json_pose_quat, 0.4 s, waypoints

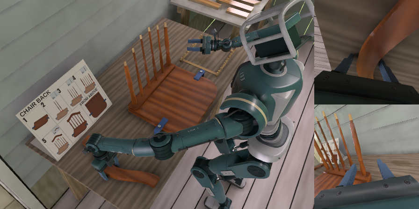R 511 -263 924, 90 41 -11, 41 -91 -1, 60. L 467 546 754, -26 0 -96, 0 -100 0, 75. Base. Camera -8 919 1951, 33 -53 -78, -84 -54 1
{"right": {"position": [0.511, -0.263, 0.924], "rotation": [0.145, -0.729, -0.154, -0.652], "gripper": 0.060}, "left": {"position": [0.467, 0.546, 0.754], "rotation": [0.000, 0.991, 0.001, -0.132], "gripper": 0.075}, "base": [0.000, 0.000, 0.000]}

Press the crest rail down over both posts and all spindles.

{"right": {"position": [0.511, -0.263, 0.923]}, "left": {"position": [0.467, 0.546, 0.753], "rotation": [-0.001, 0.991, 0.004, -0.133], "gripper": 0.031}}
